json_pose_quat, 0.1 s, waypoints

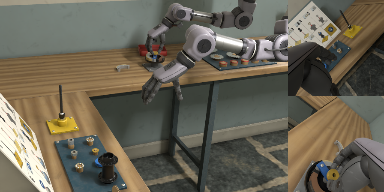R 496 -297 869, 0 -1 -100, 98 19 -1, 21, tips 15 28 124, 22 64 125, 5 64 126, -12 42 56, -28 40 51. L 592 424 959, 0 0 -100, -100 0 0, 96, tips 15 12 123, 26 -105 124, 5 -106 125, -16 -106 122, -40 -102 103. Base. Camera 836 1590 1524, -14 -89 -43, -99 13 5
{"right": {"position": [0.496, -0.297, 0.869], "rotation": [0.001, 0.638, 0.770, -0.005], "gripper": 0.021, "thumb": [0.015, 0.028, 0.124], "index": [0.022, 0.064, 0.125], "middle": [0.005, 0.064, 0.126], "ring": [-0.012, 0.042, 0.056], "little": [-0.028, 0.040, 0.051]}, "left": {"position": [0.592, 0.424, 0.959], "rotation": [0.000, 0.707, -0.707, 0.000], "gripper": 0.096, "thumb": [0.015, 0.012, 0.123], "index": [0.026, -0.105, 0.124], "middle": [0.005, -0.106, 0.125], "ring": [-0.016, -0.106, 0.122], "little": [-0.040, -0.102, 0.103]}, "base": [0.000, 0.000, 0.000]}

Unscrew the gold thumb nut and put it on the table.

{"right": {"position": [0.497, -0.297, 0.870], "rotation": [-0.003, 0.343, 0.939, -0.001], "gripper": 0.006, "thumb": [0.016, 0.047, 0.119], "index": [0.021, 0.055, 0.122], "middle": [0.005, 0.053, 0.122], "ring": [-0.012, 0.043, 0.056], "little": [-0.027, 0.039, 0.051]}, "left": {"position": [0.593, 0.425, 0.960]}}
